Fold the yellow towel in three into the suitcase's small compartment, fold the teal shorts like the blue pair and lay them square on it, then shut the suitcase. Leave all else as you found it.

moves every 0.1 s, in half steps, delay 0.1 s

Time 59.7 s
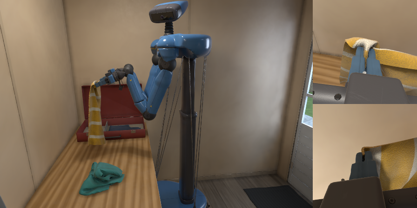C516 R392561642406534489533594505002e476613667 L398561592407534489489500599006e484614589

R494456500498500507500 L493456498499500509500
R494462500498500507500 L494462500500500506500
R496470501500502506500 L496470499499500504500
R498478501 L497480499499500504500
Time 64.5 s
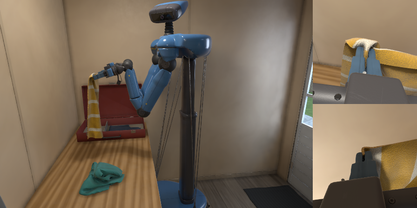C516 R390551642405529489528596504002e469610663 L396551591405529489489500599006e477610591

hold
hold
hold
hold
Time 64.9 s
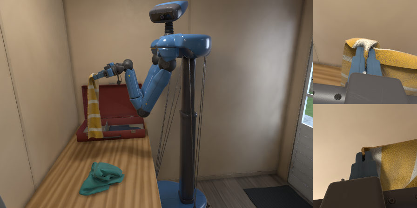C516 R390551642405529489528596504002e469610663 L396551591405529489489500599006e477610591

hold
hold
hold
hold
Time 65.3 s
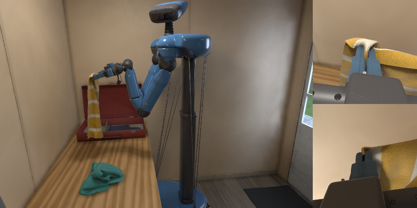C516 R390551642405529489528596504002e469610663 L396551591405529489489500599006e477610591

hold
hold
hold
hold
hold
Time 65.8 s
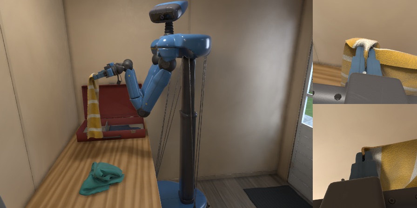C516 R390551642405529489528596504002e469610663 L396551591405529489489500599006e477610591

hold
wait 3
R494500500 L495500497499500498500
R487500498499500498500 L486500496501500496500
R479498499500500494500 L478498497501498496500
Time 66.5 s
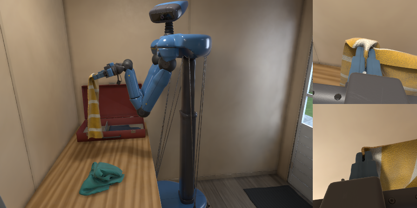C516 R390551642405529489529596504002e468609663 L395552591405530489489500599006e475609591

R472500499501500491500 L473498496500498494500
R465500497501500491500 L467500496501500491500
R461500496501502491500 L461500496501500491500
R456498495501502489500 L456500493503500489500
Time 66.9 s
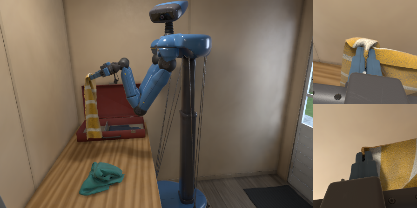C516 R383551641407535489535594504002e461605661 L388551591407535489489500599006e469605591

R451498493502500487500 L451498493502500487500
R446500495501500485500 L447498492501500485500
R441500494501500485500 L442500492501500485500
R439500495501500485500 L441500492501500485500
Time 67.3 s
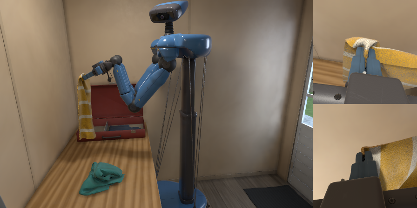C516 R371551640411545490545589505002e451597660 L377552589411545490489500599006e458598589

R441498494501500485500 L441498492501500485500
R441498494501500485500 L443498493501500485500
R443500493501500485500 L444498491503498484500
R443498493503500484500 L442498492503500484500
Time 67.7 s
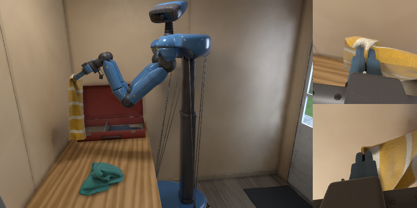C516 R357551638417555490555583506002e441587659 L363552587418556490489500599006e448588588

R444498495503500484500 L443498493501500485500
R446500495501500485500 L447498492501500485500
R448500496499502485500 L449498493502500487500
R454498496500502487500 L456498493501500489500
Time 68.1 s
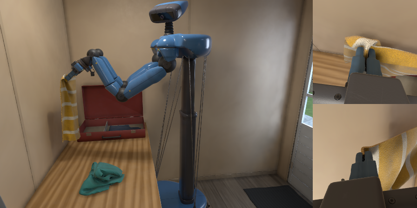C516 R345551636425565491565576507002e432576659 L351552586425566492489500599006e440576586

R461498496503500489500 L462498494501500491500
R467498496501500491500 L469496495501500491500
R474496498502500493500 L473496496500498494500
R481498500501500496500 L480498496501498496500
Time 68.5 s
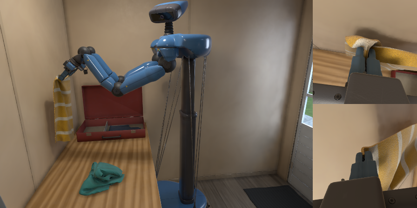C516 R336551635430571492571570508002e428567658 L342551585431572492489500599006e436568585

R487500500501500496500 L487498498501500496500
R494498500 L493498498
R498498501
hold
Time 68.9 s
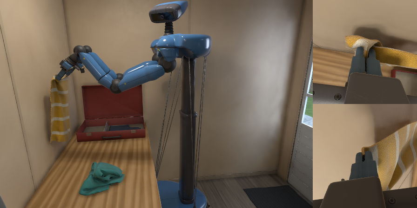C516 R333551635432573492573568508002e426565659 L339551584433574493489500599007e434565585

hold
hold
R503502501 L503500501
R507506502 L507506502
